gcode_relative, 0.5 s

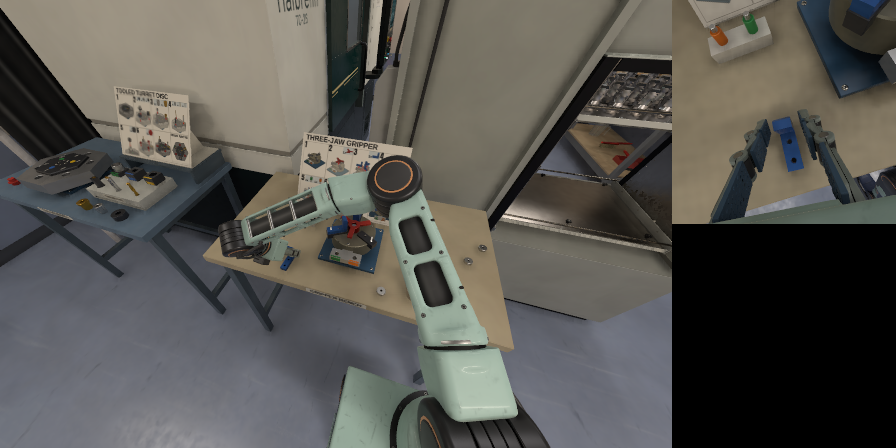R 384 446 45, 55 -5 -84, -9 -100 1, 42. Base. Head 17 47. Camera -4 159 660, 66 20 -73, 30 -95 0

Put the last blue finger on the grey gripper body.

G91 G1 X-0.3 Y0.3 Z-0.7 A0.0 B0.0 C0.0 S2.1
